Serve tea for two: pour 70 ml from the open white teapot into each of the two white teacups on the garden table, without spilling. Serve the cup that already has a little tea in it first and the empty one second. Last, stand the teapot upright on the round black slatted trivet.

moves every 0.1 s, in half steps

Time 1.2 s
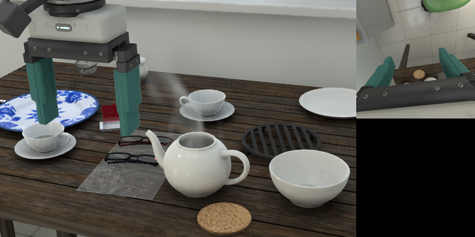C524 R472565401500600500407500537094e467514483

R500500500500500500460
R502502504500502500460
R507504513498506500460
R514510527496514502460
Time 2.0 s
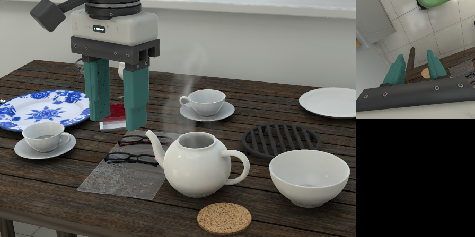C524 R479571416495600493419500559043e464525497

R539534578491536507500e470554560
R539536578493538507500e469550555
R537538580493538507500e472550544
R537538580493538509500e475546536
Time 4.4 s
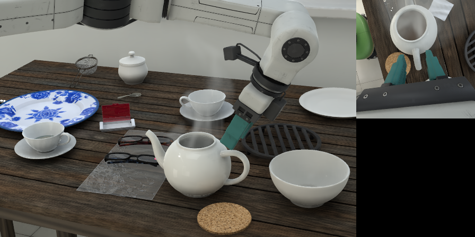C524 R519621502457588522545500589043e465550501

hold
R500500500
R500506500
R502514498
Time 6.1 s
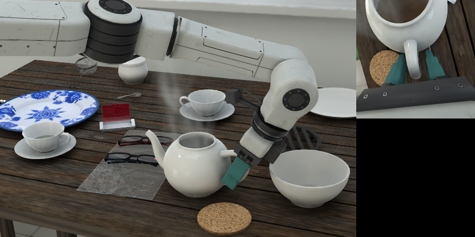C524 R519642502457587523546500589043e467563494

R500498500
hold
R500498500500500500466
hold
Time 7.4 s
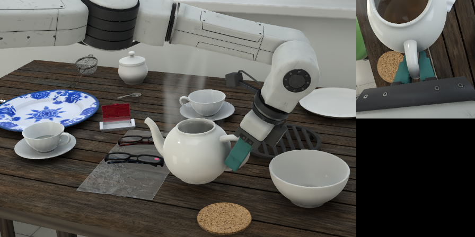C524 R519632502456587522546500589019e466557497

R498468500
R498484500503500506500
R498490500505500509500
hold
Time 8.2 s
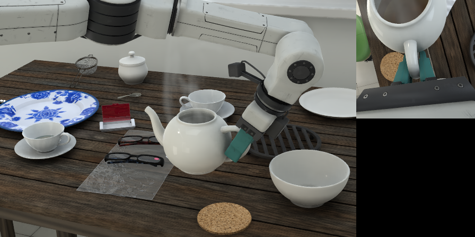C524 R519628502455586524546500589019e467555496

R496494500503500506500
hold
R494492499
R494492499
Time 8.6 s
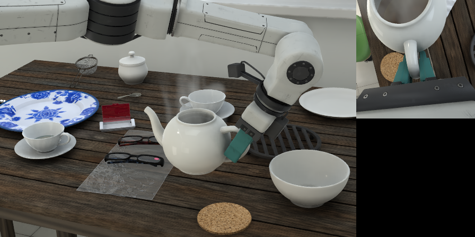C524 R519629502454586524546500589019e467555496

R496492500503500506500
hold
hold
R490490501503502506500
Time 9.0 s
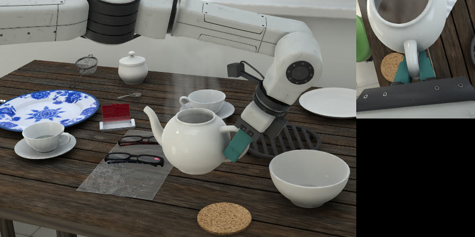C524 R519629502454586524546500589019e467555496

R478484504
R457480510501504506500
R438478516501508506500
R418478523503510506500e436466581
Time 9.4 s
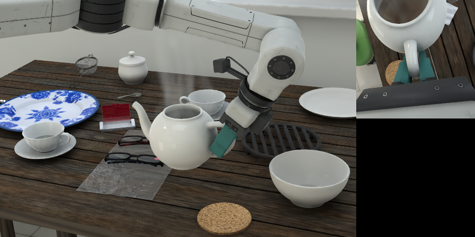C524 R511626504455586525549500587019e460552507

R401480525503512506500e426466584
R391484526501514508500e416464579
R393482526500514504500
R391490526496512500500e397470569
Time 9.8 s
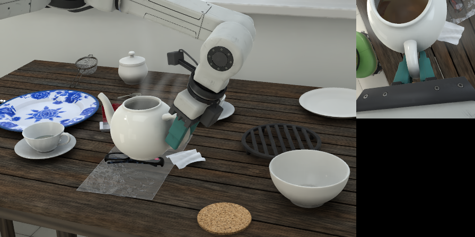C524 R489624510460587529558500581019e441545524

R393486528492512495500e385468568
R393486526491512493500e372470562
R401488525491512491500e373472551
R414500520493510493500e388486536
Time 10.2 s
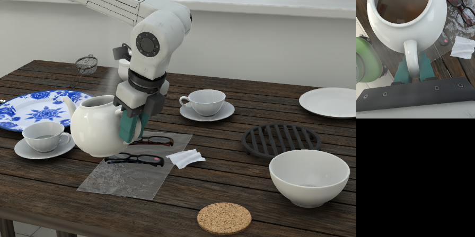C524 R467623515473593524566500575019e414541538

R432500518494508495500e410488522
R455502510498506502500e445492513
R471502505e472494503
R490498501e496490504
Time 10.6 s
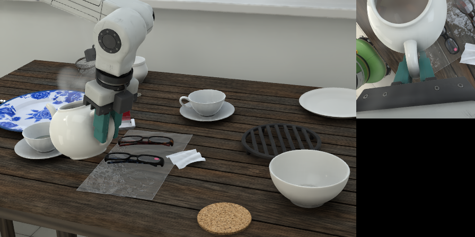C524 R456625518478596520569501572019e399541541

R496498502504500504500e500494502
Re502486500
Re504492498
Re506490499
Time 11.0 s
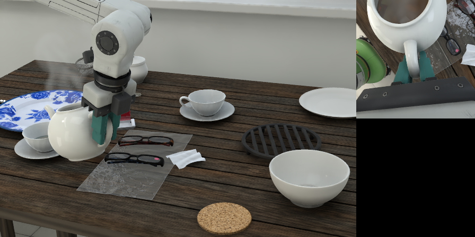C524 R455626518478596520569501572019e398541541

Re508490501
R500490500e506488501
Re506490501
hold
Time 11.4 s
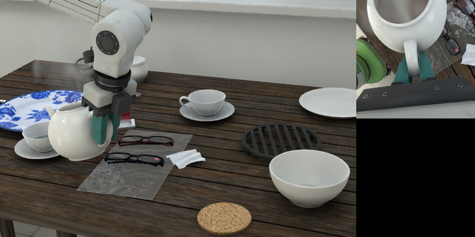C524 R455626518478596520569501572019e398541541

hold
R500488500500500498500
R498486502495500491500
R496482504489500489500
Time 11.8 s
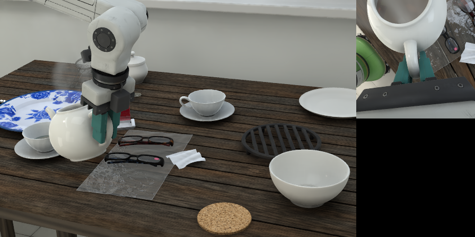C524 R456625518483597517569500572019e394541541

R496480504487500487500
R498480504487498487500
R496482504489498491500
R496484502494500495500
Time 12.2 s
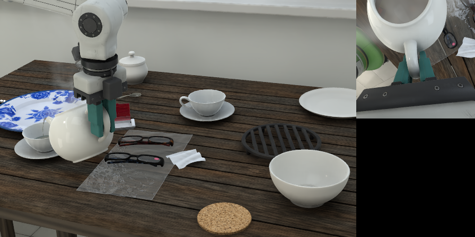C524 R455622519495600504569500572019e382544541

R496488502498500498500
hold
hold
R500492500
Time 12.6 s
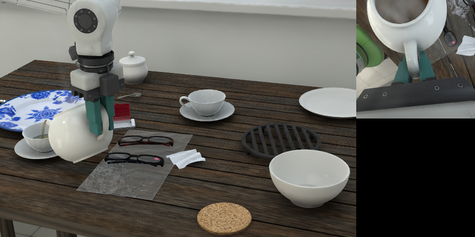C524 R455621519498600501569500572019e379545541

hold
R500492502504500502500
hold
R498494500
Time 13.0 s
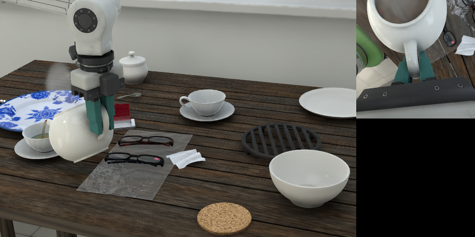C524 R455621519498600502569500572019e378545541

hold
hold
hold
hold
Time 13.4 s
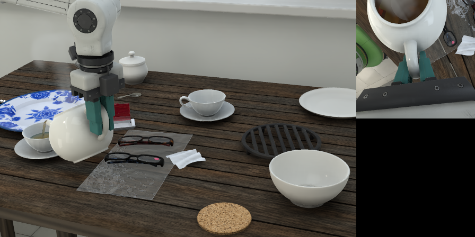C524 R455621519498600502569500572019e379545541

hold
R502492502
hold
R500494500
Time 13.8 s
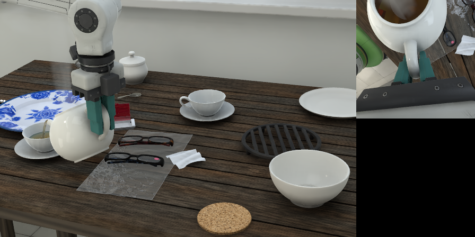C524 R455621519498600502569500572019e379545541

hold
hold
hold
hold
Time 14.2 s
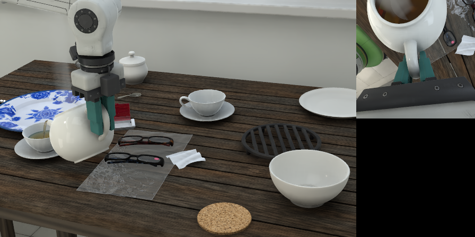C524 R455621519498600502569500572019e379545541

hold
hold
hold
hold
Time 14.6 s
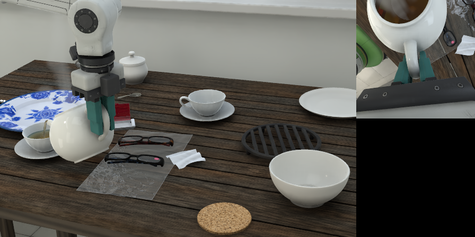C524 R455621519498600502569500572019e379545541

hold
hold
hold
hold
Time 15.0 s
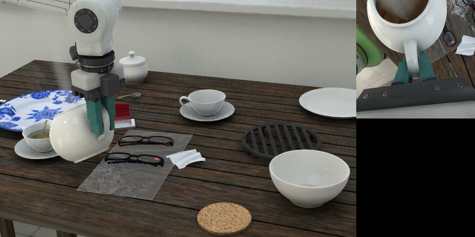C524 R455621519498600502569500572019e379545541

hold
hold
hold
hold
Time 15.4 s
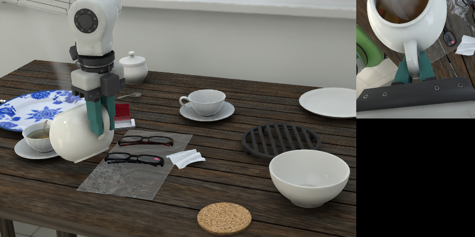C524 R455621519498600502569500572019e379545541

hold
R500494500504500504500
R500498500511500511500
R502504498516500518500e548478504
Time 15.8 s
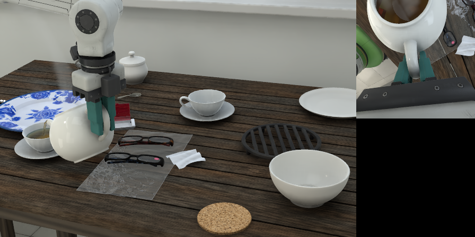C524 R455622519497600502569500573019e381545541

R504506496520502522500e564478502
R504506496522502522500e566480500
R506496499517502516500e550482499
R514486503509504509500e532480499
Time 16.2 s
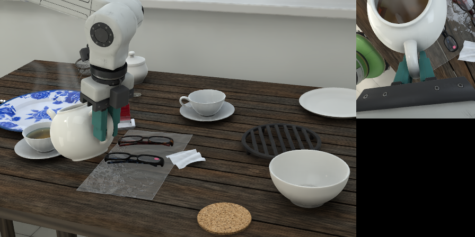C524 R456624518485598515570500572019e393542541

R523488508509508511500e540484498
R535488511513510513500e559482493
R551490517519516516500e580478487
R564492524519522516500e586482482
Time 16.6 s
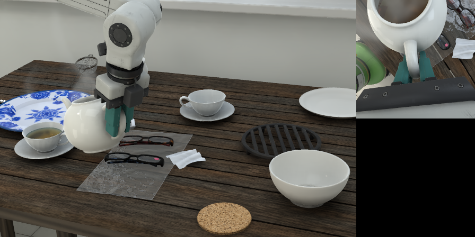C524 R464623521480595523575500566019e404540540

R580488529515526513500e580486479
R591484535509528507500e566492480
R597484537504530504500e556498481
R595486539502532502500e550498481
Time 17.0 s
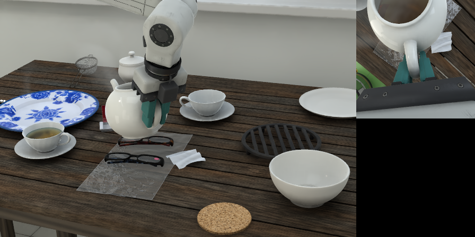C524 R483621528482594530588501548019e419540536

R595488541500532500500e546502480
R594490543498530500500e542508480
R590492542496528500500e542514478
R583498542496526500500
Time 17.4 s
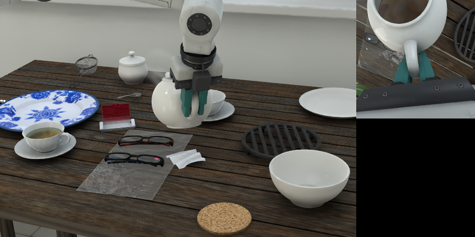C524 R503621537491596528597502526019e429543532

R569500534498522500500e540514482
R556500529500518500500e532504483
R536500521504512500500e521504488
R523502512506506501500e511502493
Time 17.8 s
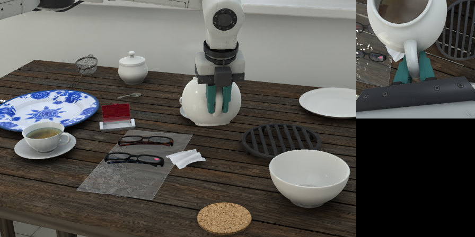C524 R514623543495597524599502512019e436548528

R512496505e502496498
Re498492502
hold
R500492502506500501500
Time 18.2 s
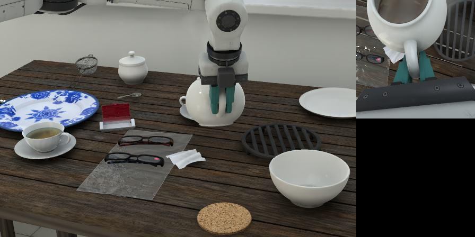C524 R516623544495597524599502511019e438549527

R500492502506500499500
R500492502
R500492500502500498500
R502492500494500497500
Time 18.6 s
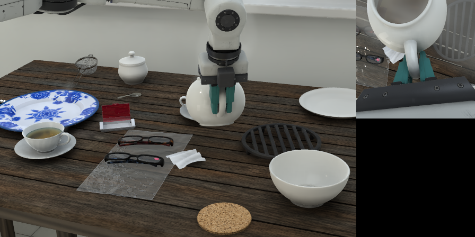C524 R516623544497597524599501511019e437549527

R500490504488500499500e492502503
R500488504484500499500
R500486504484500499500
R500484504488500499500
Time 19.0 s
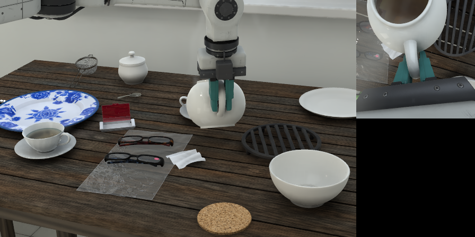C524 R516622545499600508599500511019e435552528

R500484504492500499500
R500486504496500500500
hold
R500490502504500500500
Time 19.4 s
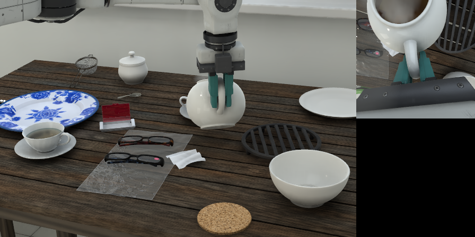C524 R516621545500600501599500511019e435553528

hold
hold
hold
hold
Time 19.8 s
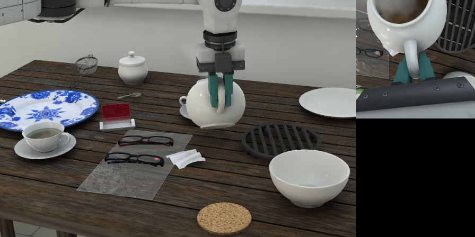C524 R516621545499600501599500511019e435553528

R500494500504500500500
hold
hold
hold
